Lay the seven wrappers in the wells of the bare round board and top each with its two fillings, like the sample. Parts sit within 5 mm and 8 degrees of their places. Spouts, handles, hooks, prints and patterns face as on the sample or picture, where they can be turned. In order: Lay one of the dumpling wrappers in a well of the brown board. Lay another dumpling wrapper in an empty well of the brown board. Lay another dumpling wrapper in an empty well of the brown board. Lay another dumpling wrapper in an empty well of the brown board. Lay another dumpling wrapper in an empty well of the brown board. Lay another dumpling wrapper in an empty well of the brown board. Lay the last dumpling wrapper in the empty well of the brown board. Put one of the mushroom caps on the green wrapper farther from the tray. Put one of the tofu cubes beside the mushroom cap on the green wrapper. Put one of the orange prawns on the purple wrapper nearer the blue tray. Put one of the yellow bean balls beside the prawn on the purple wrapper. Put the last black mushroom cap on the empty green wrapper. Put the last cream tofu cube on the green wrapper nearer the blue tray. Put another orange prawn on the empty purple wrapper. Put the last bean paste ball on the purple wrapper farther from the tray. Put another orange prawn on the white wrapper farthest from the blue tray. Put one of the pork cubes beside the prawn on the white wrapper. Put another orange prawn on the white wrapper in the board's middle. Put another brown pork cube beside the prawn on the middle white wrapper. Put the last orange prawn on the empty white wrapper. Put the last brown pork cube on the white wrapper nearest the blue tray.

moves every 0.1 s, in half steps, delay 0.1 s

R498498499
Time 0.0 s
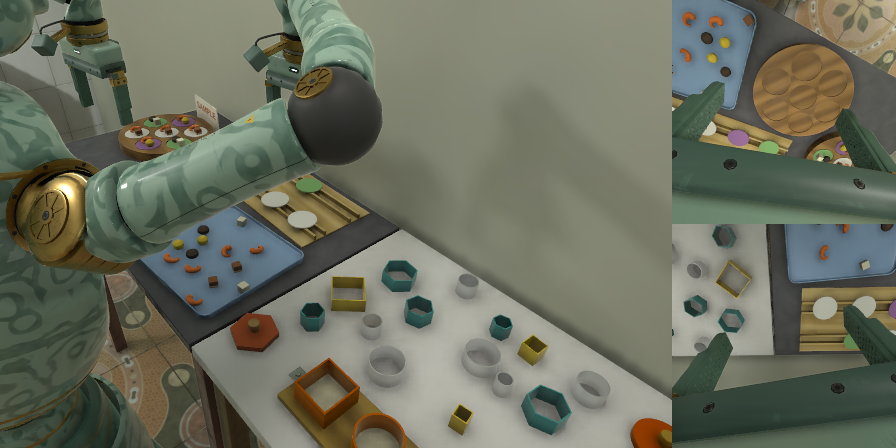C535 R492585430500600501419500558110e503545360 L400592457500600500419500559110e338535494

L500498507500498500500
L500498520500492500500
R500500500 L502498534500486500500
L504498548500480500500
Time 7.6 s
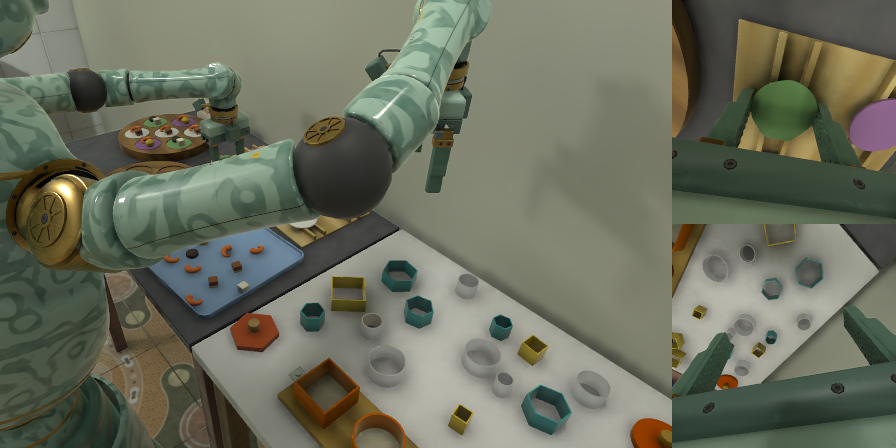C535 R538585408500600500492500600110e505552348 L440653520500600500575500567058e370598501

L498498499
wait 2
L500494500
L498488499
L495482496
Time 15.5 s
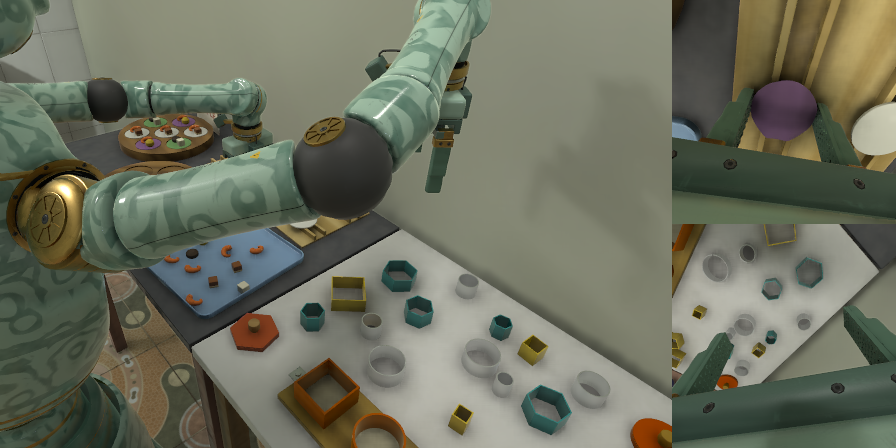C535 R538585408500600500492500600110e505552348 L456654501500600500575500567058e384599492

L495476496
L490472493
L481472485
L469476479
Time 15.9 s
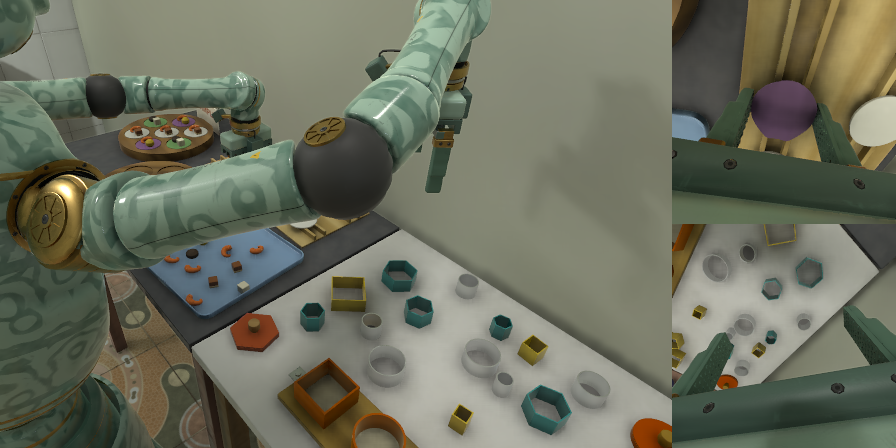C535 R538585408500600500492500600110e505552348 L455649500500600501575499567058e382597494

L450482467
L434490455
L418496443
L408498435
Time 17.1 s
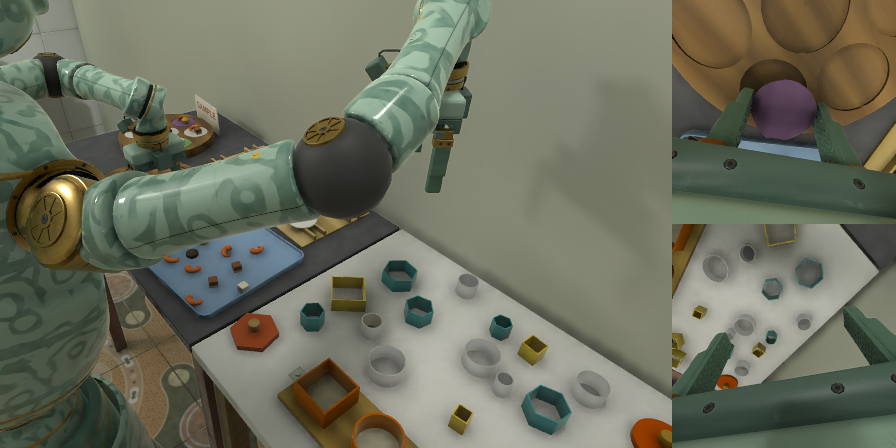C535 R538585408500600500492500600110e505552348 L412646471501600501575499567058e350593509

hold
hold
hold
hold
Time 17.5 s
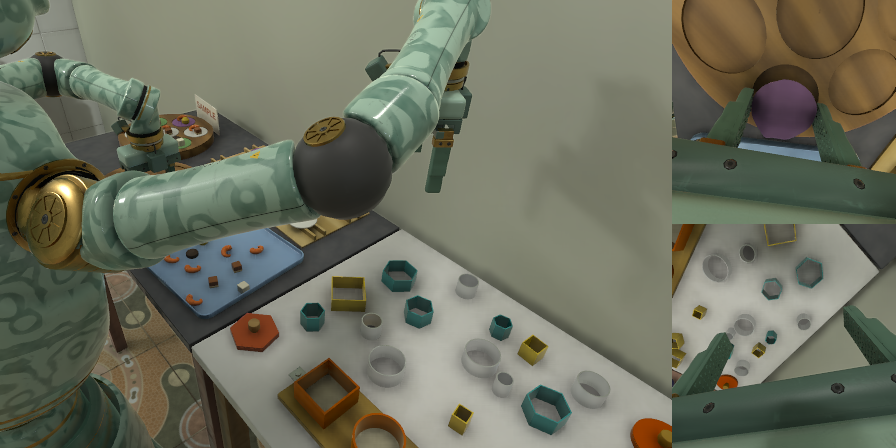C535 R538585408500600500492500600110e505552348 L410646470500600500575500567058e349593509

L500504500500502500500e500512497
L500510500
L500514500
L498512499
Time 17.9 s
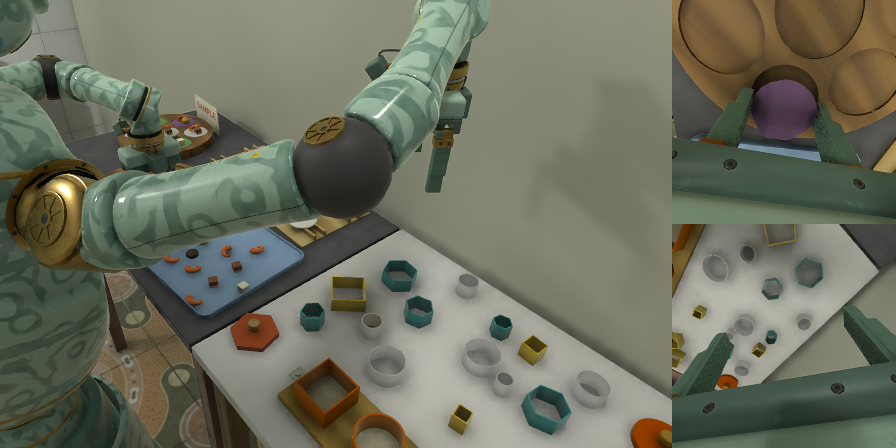C535 R538585408500600500492500600110e505552348 L411647470500600500575500566058e349596508

L498508499
L498504499500500500504
L500502500
L500500500500500500505
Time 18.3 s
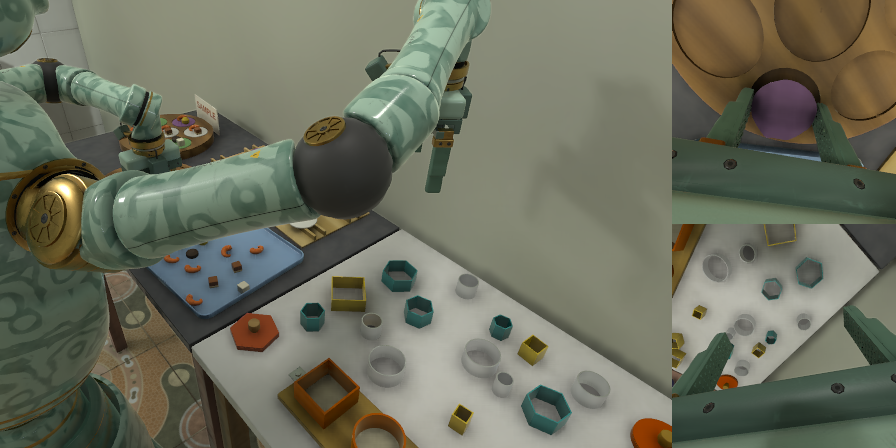C535 R538585408500600500492500600110e505552348 L410649470500600500575500566062e349597508

hold
L498498499500500500506
hold
hold
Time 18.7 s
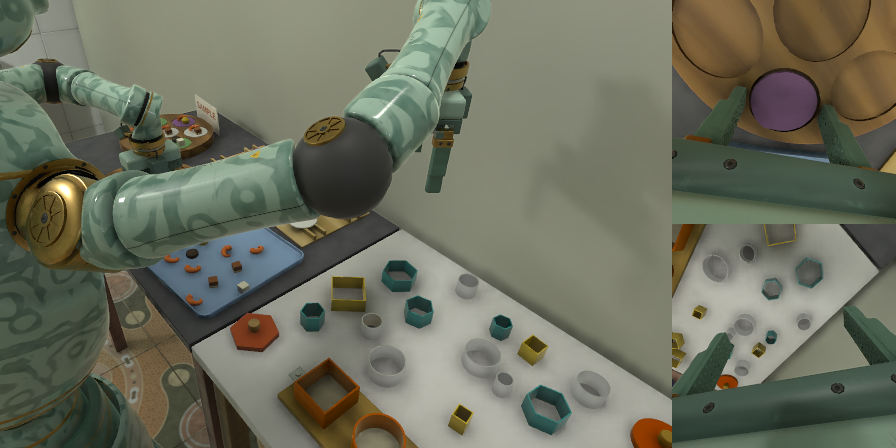C535 R538585408500600500492500600110e505552348 L411649470500600500575500566071e349597508

hold
L501488506
L503476515500498500500
L509480537500494500500
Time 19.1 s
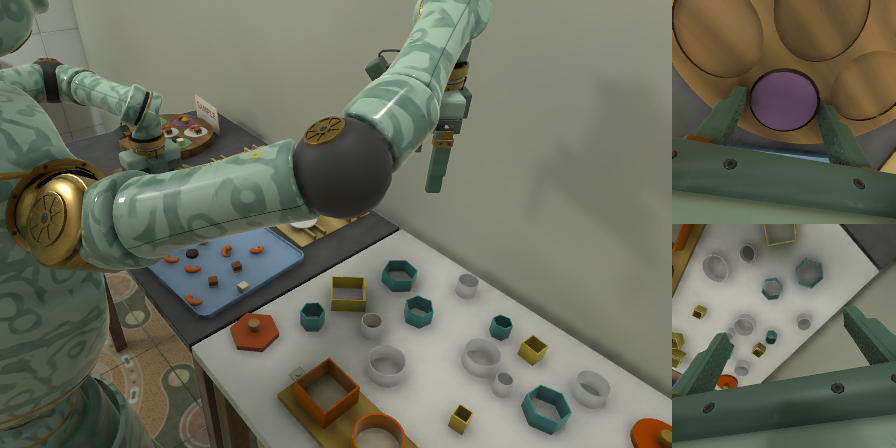C535 R538585408500600500492500600110e505552348 L411648471500600500575500566071e349595508

L516490562500490500500
L521496584500484500500
L523498598501476498500
L527500606501470498500
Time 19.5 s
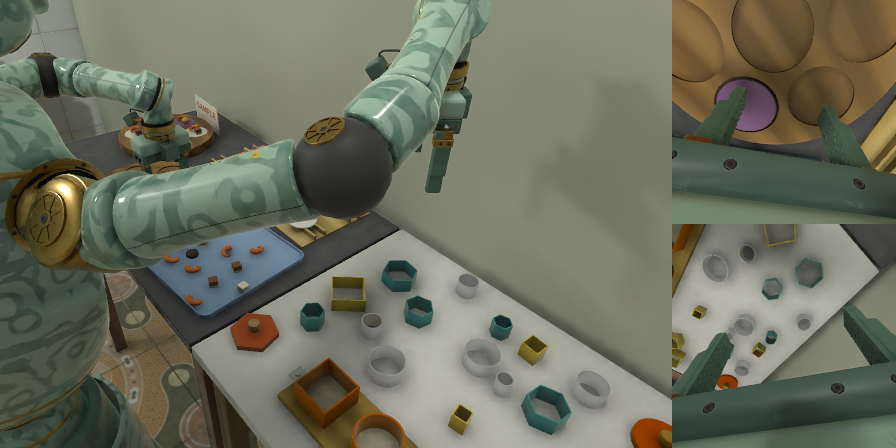C535 R538585408500600500492500600110e505552348 L415646486500600500568500573071e346594509

L529500610501466498500e508506499
L527498603500466500500e517506498
L522498590500470500500
L516498568503478500500
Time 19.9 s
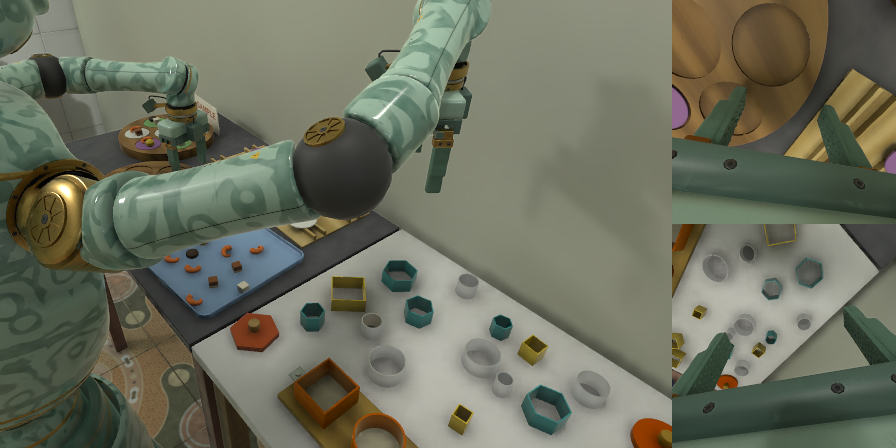C535 R538585408500600500492500600110e505552348 L421646508500600499549501587071e350594509

L510498546503486500500
R498498499 L506498525501492498500
hold
hold
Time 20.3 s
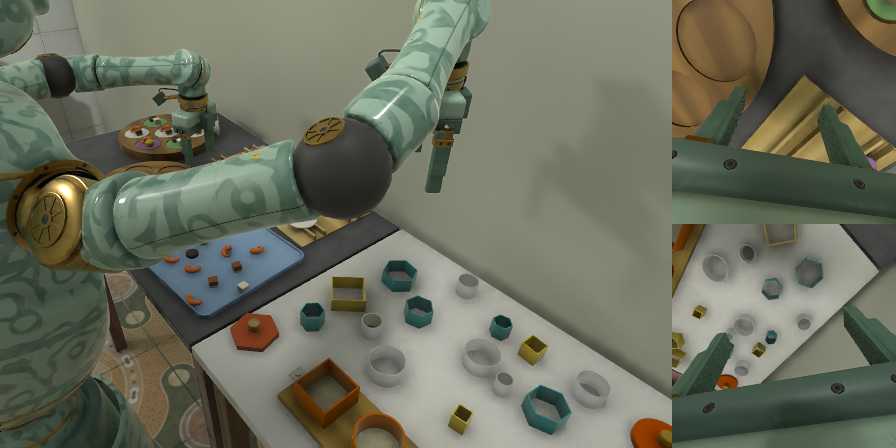C535 R538585408500600500492500600110e505552348 L423646517500600499540501592071e352594508

hold
B500499496
B499495485
B498489469
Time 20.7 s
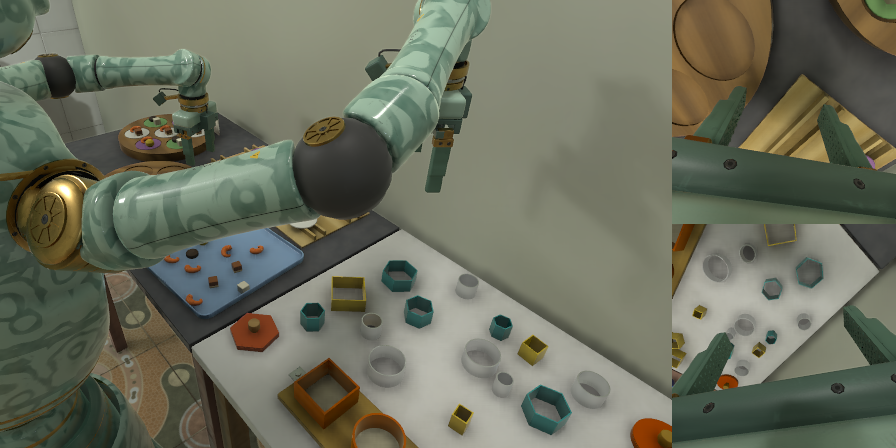C535 R538584407500600500493500600110e505552345 L424646517500600499541500591071e354594508

B497483454
B496479443
B495477435
B495476430
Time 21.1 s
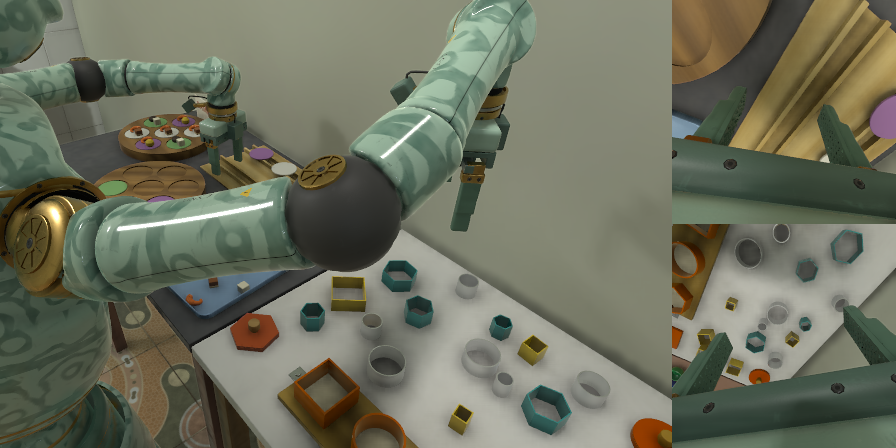C535 R547585376500600500508500600110e504552317 L450646501500600499554500584071e382594502

B495476430
B495477435
B496480443
B497484455
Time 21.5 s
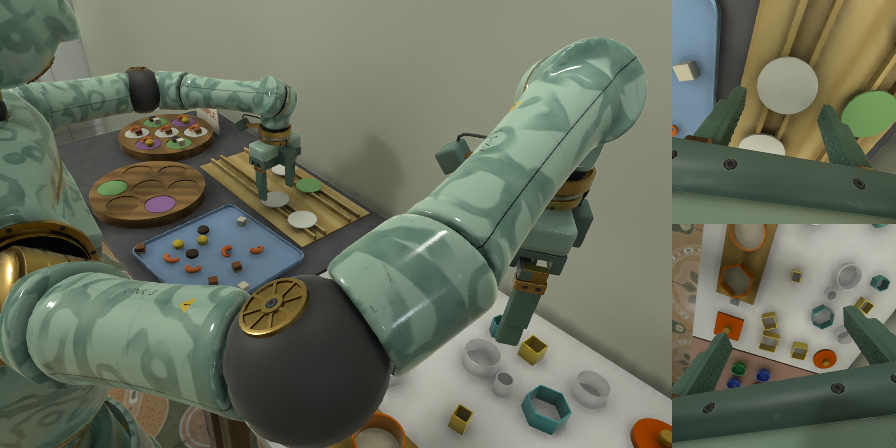C535 R550585332500600500528500596110e496552284 L480646474500600500570500572071e413594490

B498489469
B499495486
hold
hold
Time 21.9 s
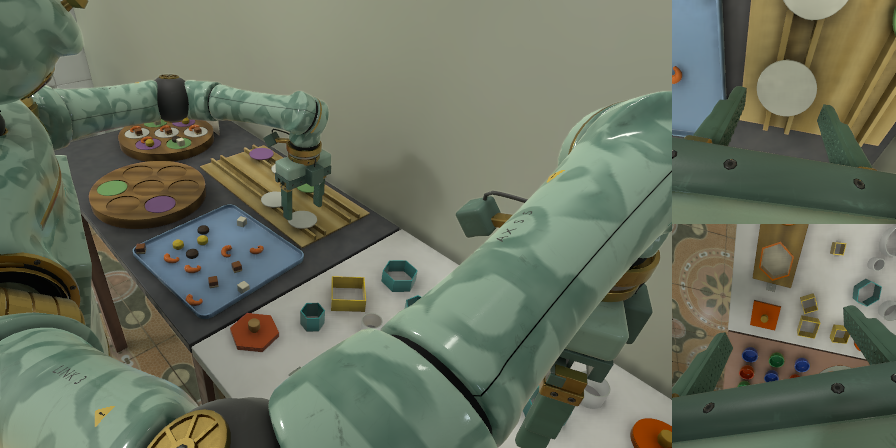C535 R549585316500600500535500594110e493552275 L490645463500600500575500566071e421594485

L496504505 B500500500
L496508505
L496514505
L498522506
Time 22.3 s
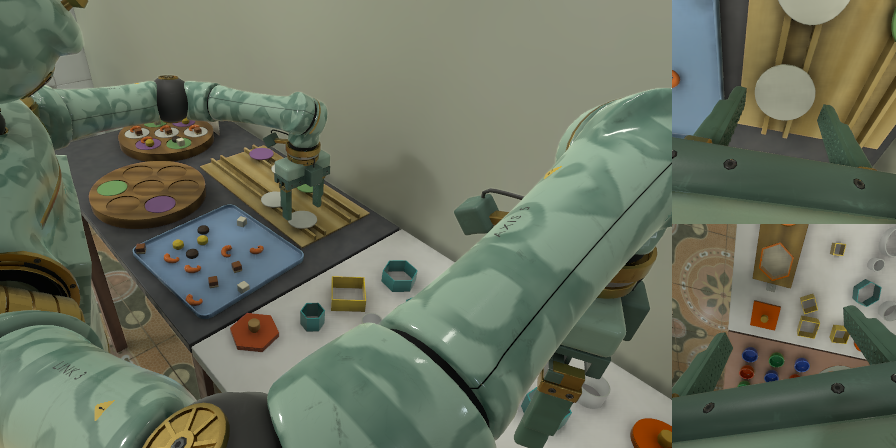C535 R548585316500600500535500594110e493552275 L490647464500600500575500566071e421595485

L498526503
L498528499
L500522500
L499514502
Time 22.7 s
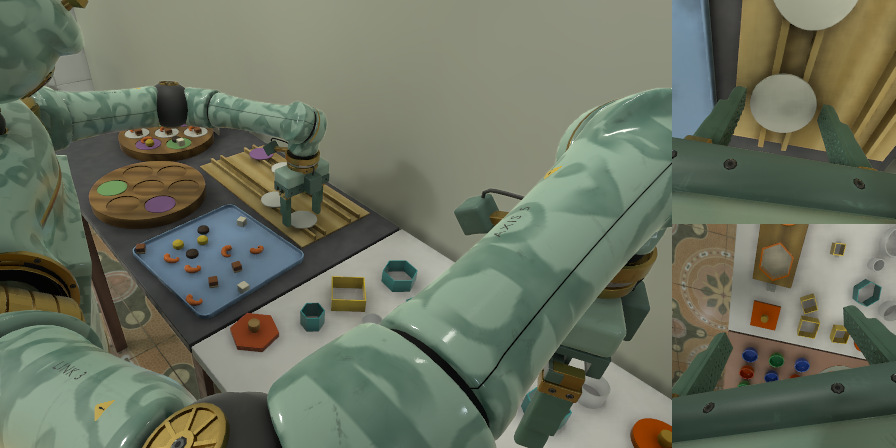C535 R548585316500600500535500594110e493552275 L489653464500600499575500566071e420599485

L498506499
L498500499
hold
L500498500500500500487
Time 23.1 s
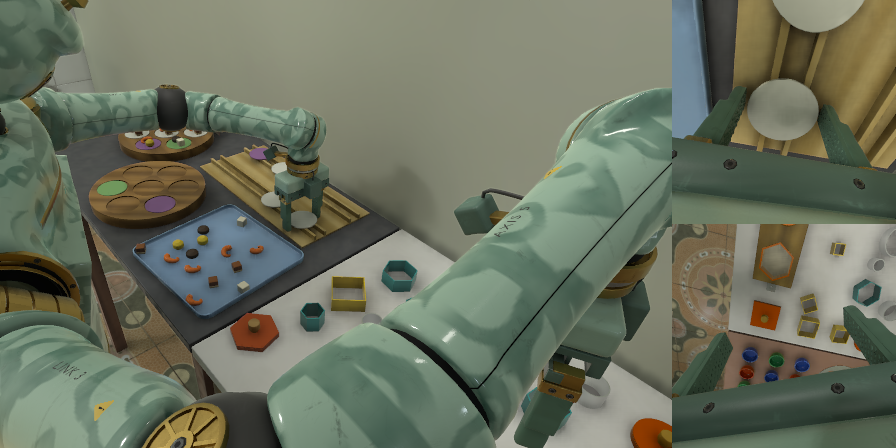C535 R548585316500600500535500594110e493552275 L489654464500600500575500566071e420599485

hold
hold
hold
hold
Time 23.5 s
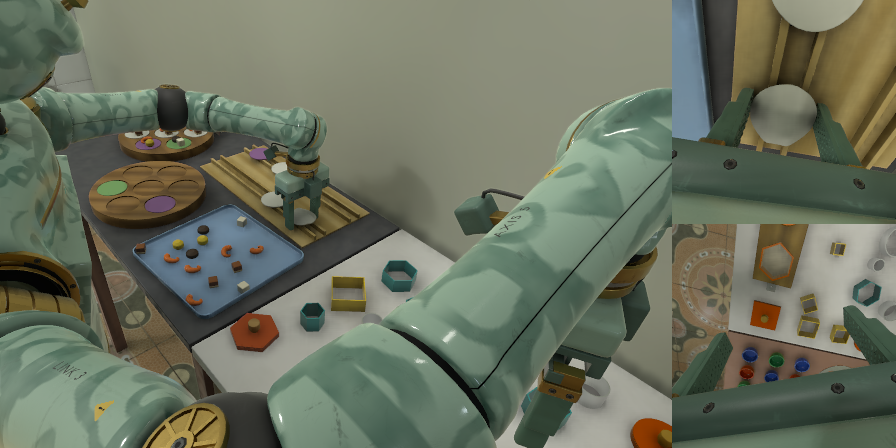C535 R548585316500600500535500594110e493552275 L490654464500600500575500566058e420599485

hold
L498492499
L497486500501500498500
L496478502
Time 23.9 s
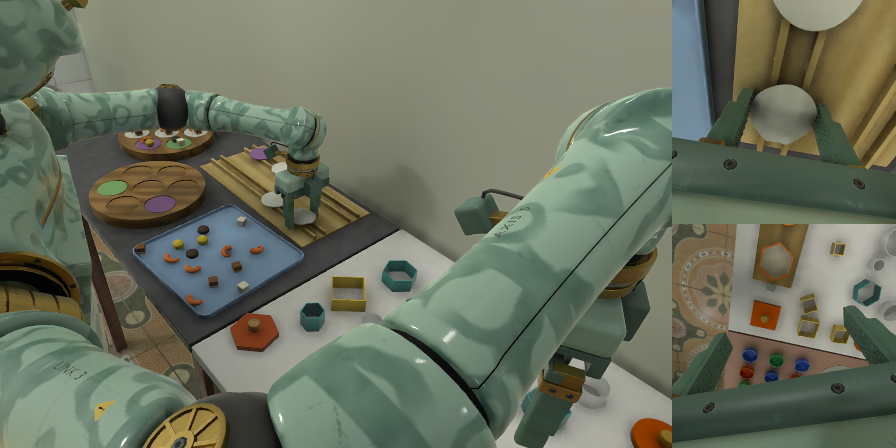C535 R548585316500600500535500594110e493552275 L489653464500600500575500566058e420598485

L492472501
L486472502
L479476504
L470484507
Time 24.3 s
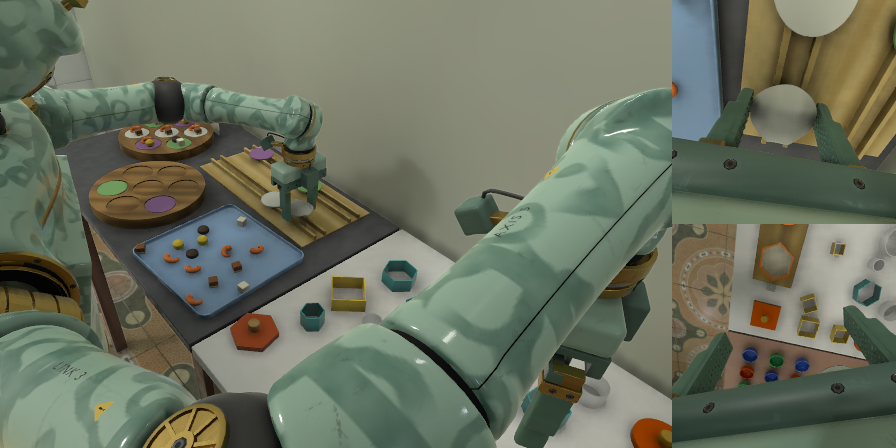C535 R548585316500600500535500594110e493552275 L487647465501600500575499566058e418595487

L457490510
L445494513
L432498516
L417500520
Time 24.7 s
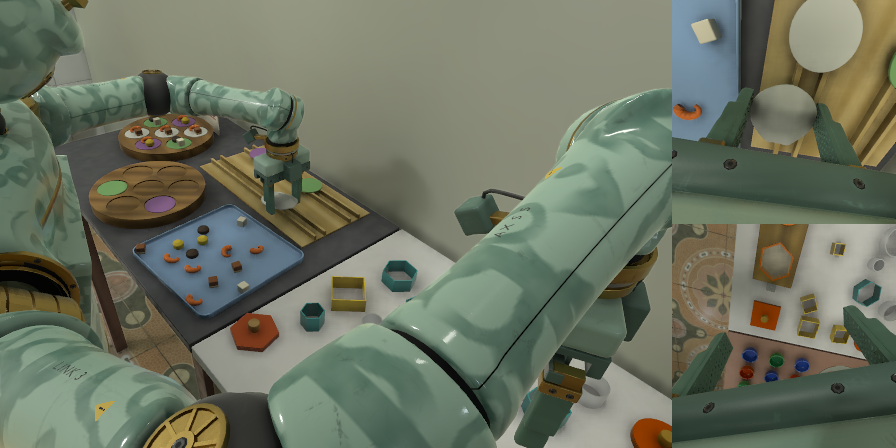C535 R548585316500600500535500594110e493552275 L475646468501600500575499566058e407594493

L403500522
L391500525
L384500527
L380500529
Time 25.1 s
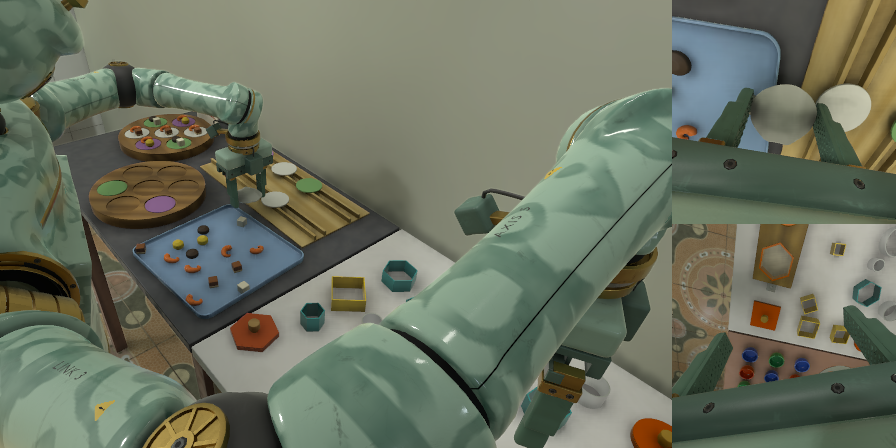C535 R548585316500600500535500594110e493552275 L453646473501600500575499566058e385593500

L375500528
L377500530
L381500528
L388500525
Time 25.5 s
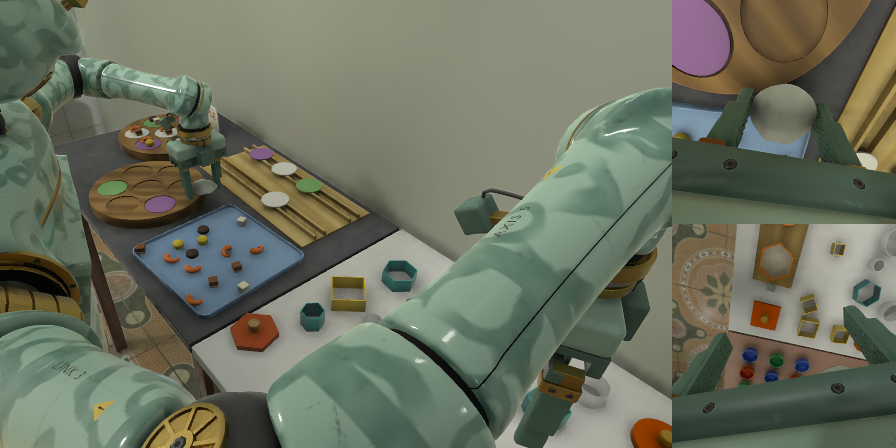C535 R548585316500600500535500594110e493552275 L427646480501600500575499566058e357588499

L396500524
L410500522
L423500519
L438500516
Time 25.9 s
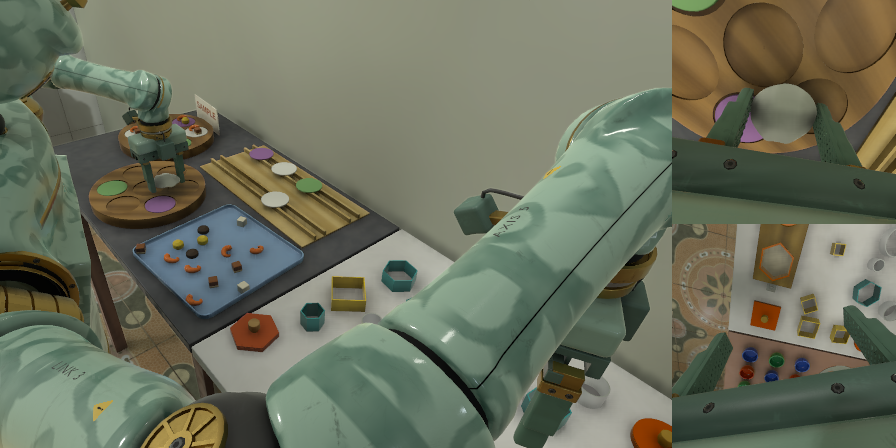C535 R548585316500600500535500594110e493552275 L408646484501600500575499566058e336581490

L452500511
L464500508
L475498506
L484498505
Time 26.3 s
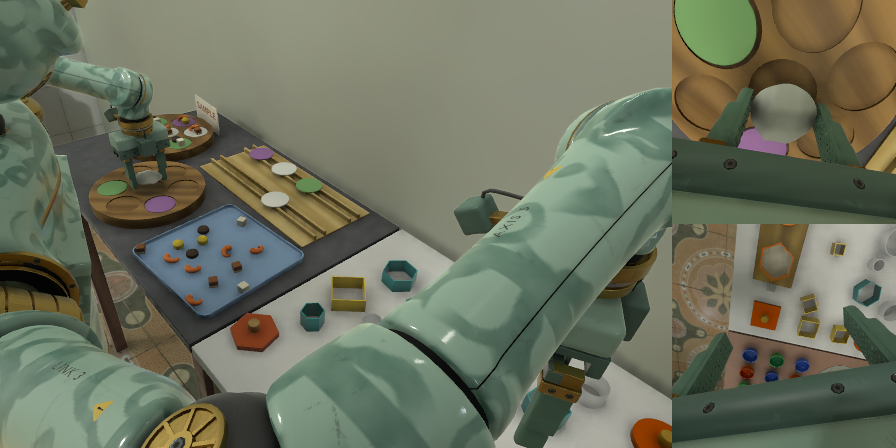C535 R548585316500600500535500594110e493552275 L399646486500600500575500566058e328577485

L490500503
hold
hold
hold
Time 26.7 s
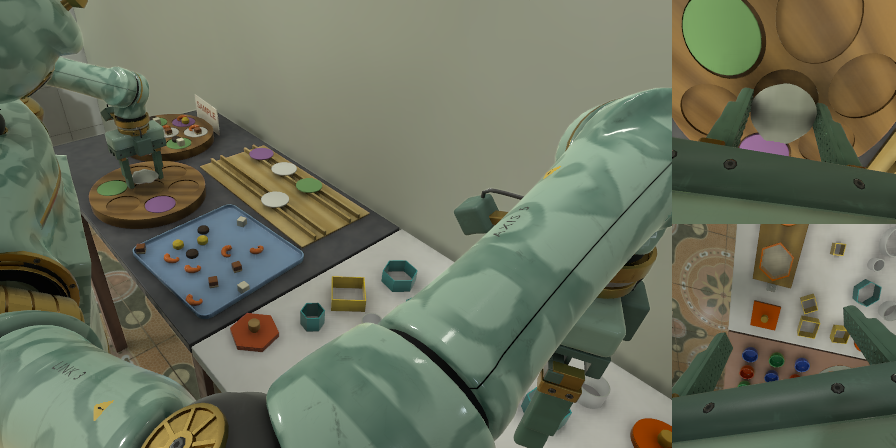C535 R548585316500600500535500594110e493552275 L398646487500600500575500566058e327577484

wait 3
L500500500
hold
hold
L504504498
L505508496
L504510498
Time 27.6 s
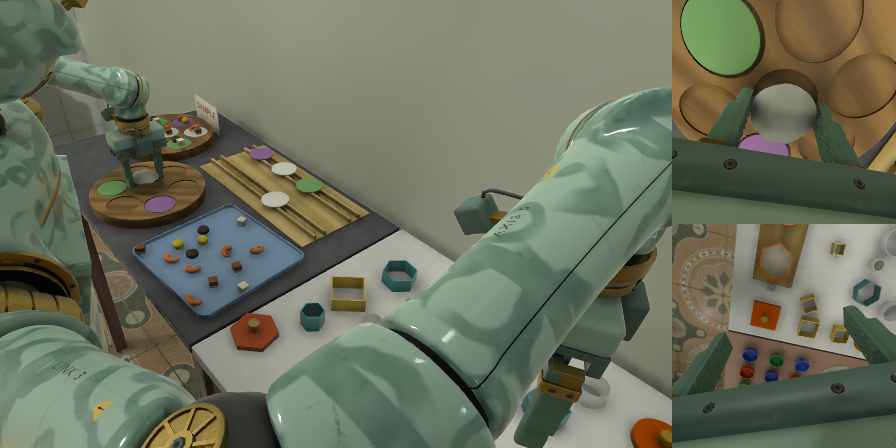C535 R548585316500600500535500594110e493552275 L399647486500600500575500566058e328577485

L501510498
L500508500
L500504500500500500503
L498502499
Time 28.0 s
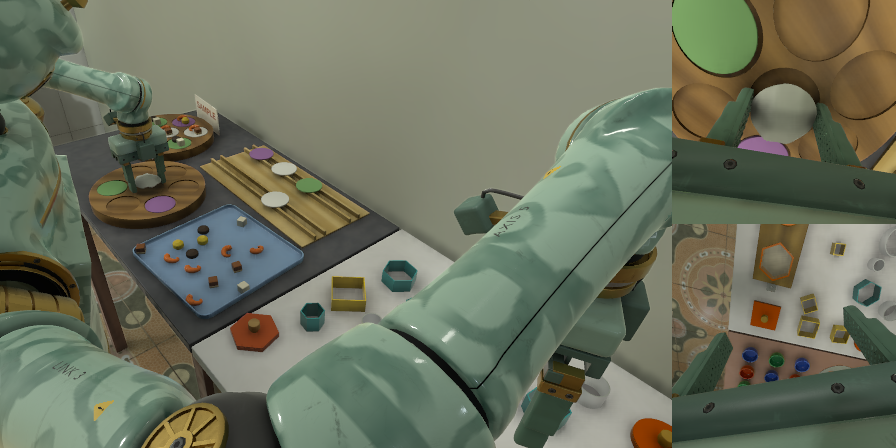C535 R548585316500600500535500594110e493552275 L399649486500600500575500566058e329577486

L498500499500500500505
hold
L500498500500500500506
hold
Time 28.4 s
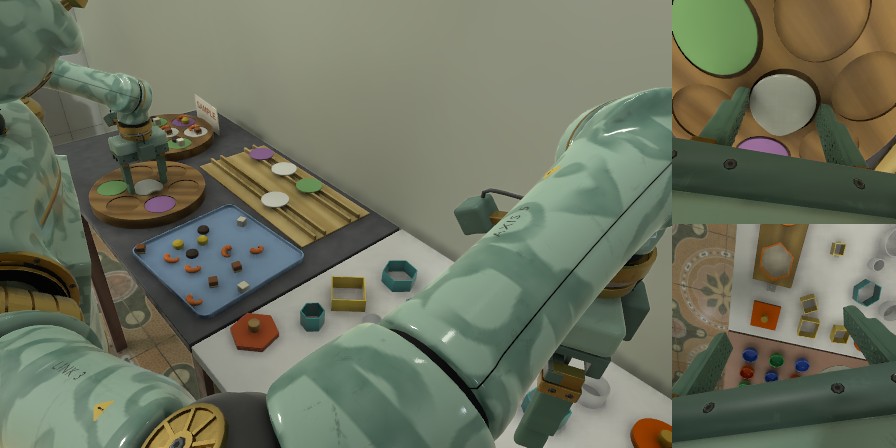C535 R548585316500600500535500594110e493552275 L399649486500600500575500566072e329577486

hold
hold
L505488504
L513476512
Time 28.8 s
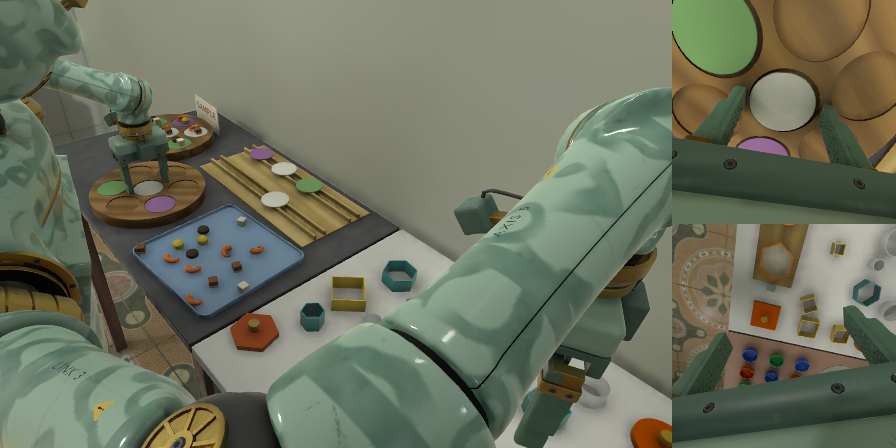C535 R548585316500600500535500594110e493552275 L399649486500600500575500566072e329577486

L531480529
L550490543
L568498556
L578500567
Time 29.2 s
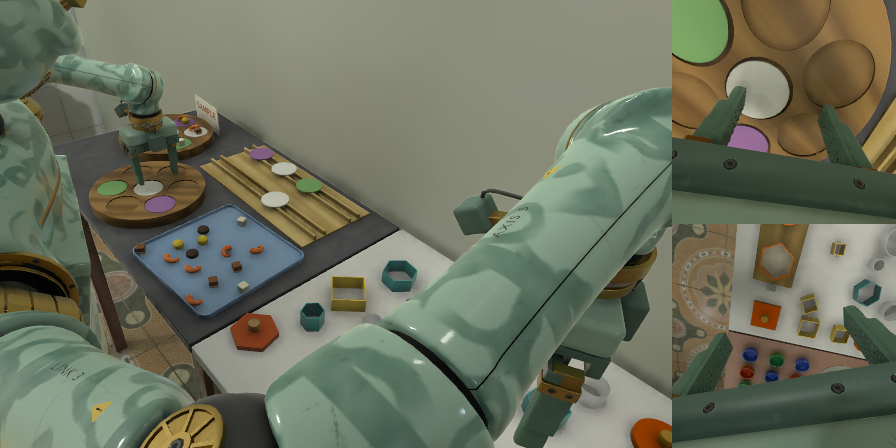C535 R548585316500600500535500594110e493552275 L408646493500600500575500566072e338581492

L587500574
L592498577501498498500
L594498581e599524528
L594498581
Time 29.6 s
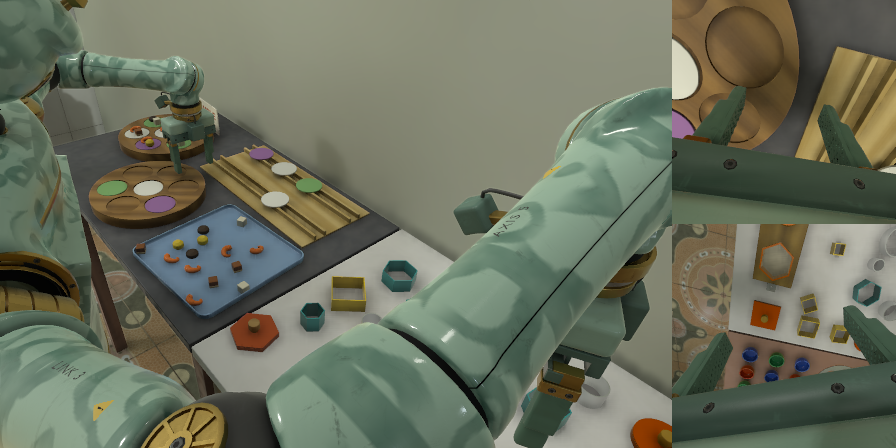C535 R548585316500600500535500594110e493552275 L427646510500600499575501567072e359589499

L594498581
L592500580503498500500
L584500571
L573502563
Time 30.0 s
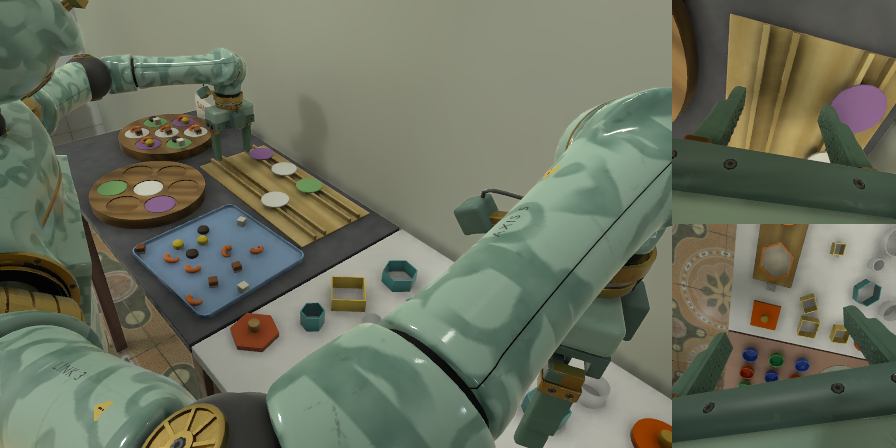C535 R548585316500600500535500594110e493552275 L447646527500600499574501567072e383592500

L554504548
L537506533
L518504519
hold
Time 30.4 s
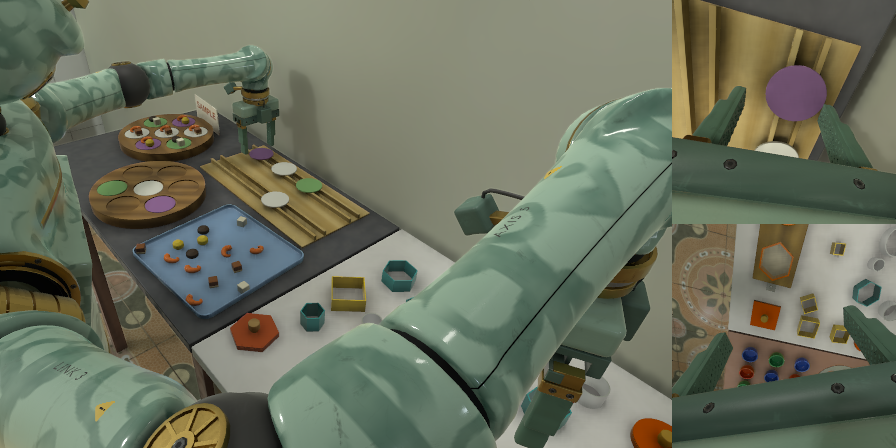C535 R548585316500600500535500594110e493552275 L458647536500600499574501567072e397593497

hold
hold
L499510504
L500522507
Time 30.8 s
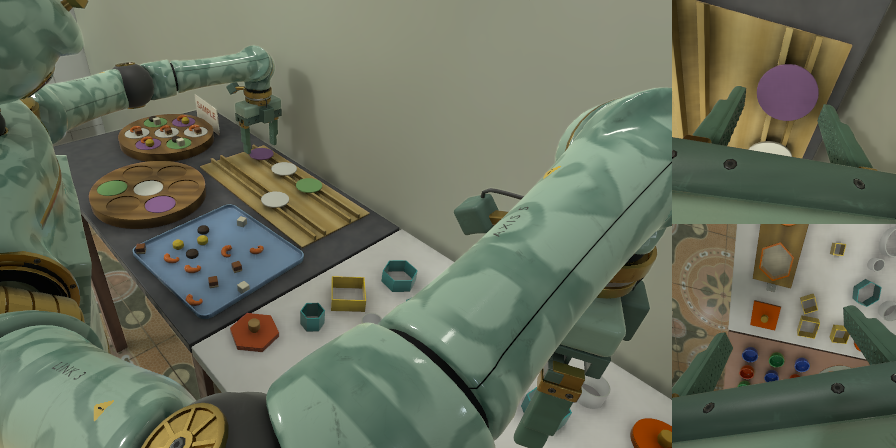C535 R548585316500600500535500594110e493552275 L458647536500600500574500567072e397593497

L499526504
L499524502
L498518499
L498512499
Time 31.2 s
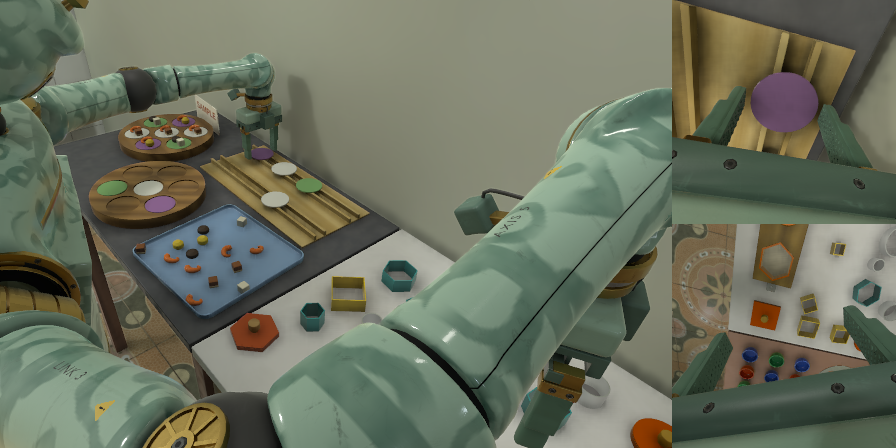C535 R548585316500600500535500594110e493552275 L458653537500600500574500567072e398596497

hold
hold
L500498500500500500486
hold
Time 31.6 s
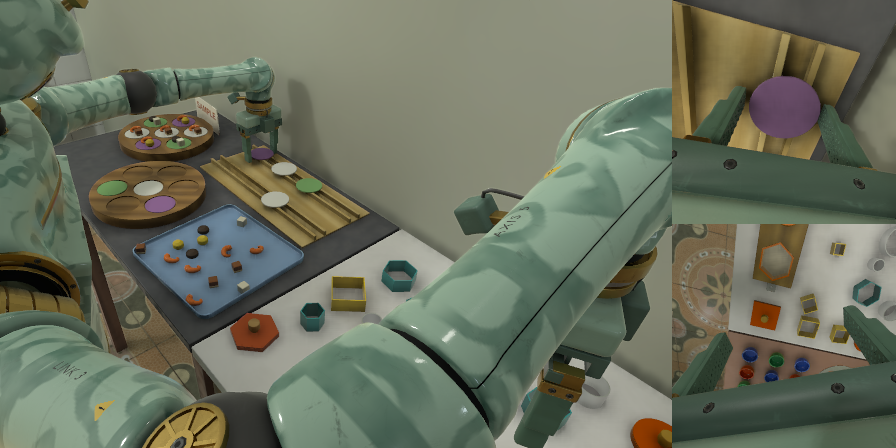C535 R548585316500600500535500594110e493552275 L458654537500600500574500567072e398596497

hold
hold
hold
hold
